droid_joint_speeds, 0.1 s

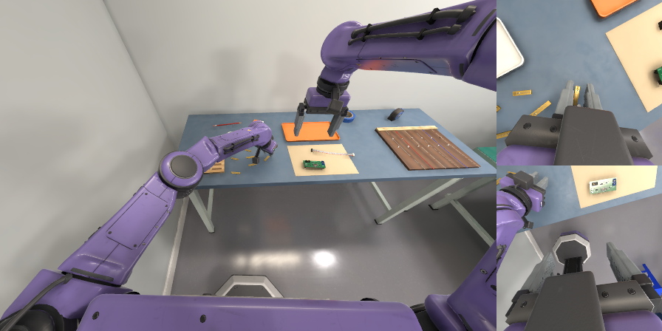R joints 157 3 12 86 17 -86 37, 531 -190 300, 0 0 -100, 0 -100 0, 94. L joints 90 -11 59 35 -55 -51 22, 691 -86 41, 40 -28 -87, -58 -82 0, 22. Torso joints 712. Camera 126 2 623, 63 1 -77, 2 -100 0

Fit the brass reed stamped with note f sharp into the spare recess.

[0.00, 0.00, 0.00, 0.00, 0.00, 0.00, 0.00, 0.00, -0.06, -0.03, -0.01, -0.07, -0.01, 0.03, -0.04, 0.76, 0.000]
